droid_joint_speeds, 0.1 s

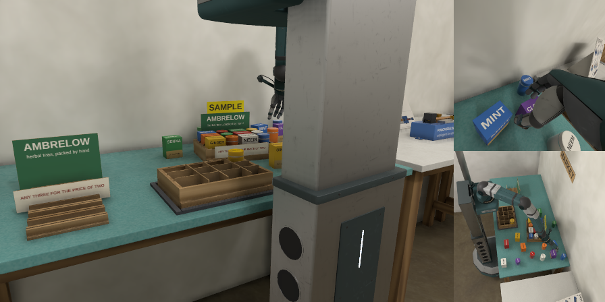R joints 40 82 74 -17 32, 584 -404 115, 32 15 -94, 42 -91 0, 51, tips 15 14 125, 21 79 125, 4 80 125. Torso joints 917. Base. Camera -504 532 322, 82 -52 -25, -54 -84 0

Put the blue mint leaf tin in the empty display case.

[0.01, -0.03, 0.05, -0.03, 0.00, 0.47, 0.000, 0.000, 0.000, 0.000, 0.000, 0.000, 0.000, 0.000, 0.000, 0.000, 0.185, -0.002, -0.25]
